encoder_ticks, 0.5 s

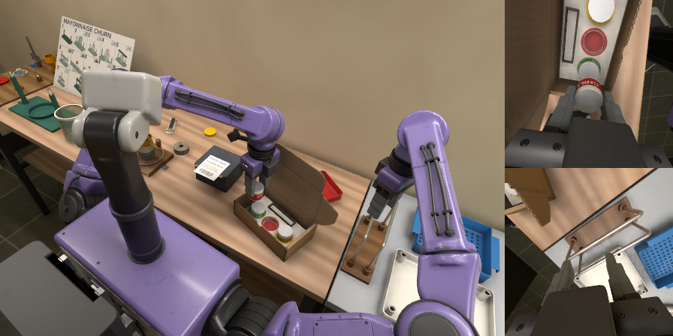R joints 162 54 44 93 -3 -135 8, 440 -343 203, 0 0 -100, 94 -35 0, 49. L joints 141 10 71 94 -9 -100 -1, 382 -41 122, 0 1 -100, -97 24 0, 40. Torso joints 574. Base. Camera -111 -313 721, 63 37 -69, 56 -83 6
3892,2658,2543,3102,2013,515,2139,49,3653,2165,2861,3120,1941,909,2036,40,574,0,0,2048

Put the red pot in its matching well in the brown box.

3892,2658,2544,3102,2013,515,2140,49,3638,2040,2884,3025,1954,927,2063,38,574,0,0,2048
